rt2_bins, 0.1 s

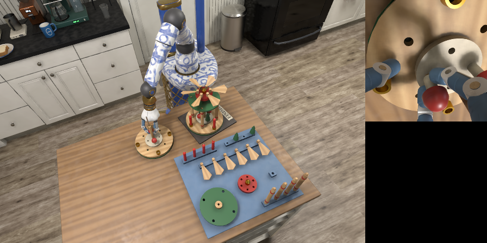R 416 -354 51, 21 -19 -96, 76 -59 28, 30, tips 0 -41 146, 13 5 148, -13 6 148. Base. Camera 1164 -388 1033, -59 17 -79, 37 92 -8

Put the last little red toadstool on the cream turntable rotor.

0 128 128 127 128 128 128 227 128 128 128 128 128 128 128 128 128 128 128 128
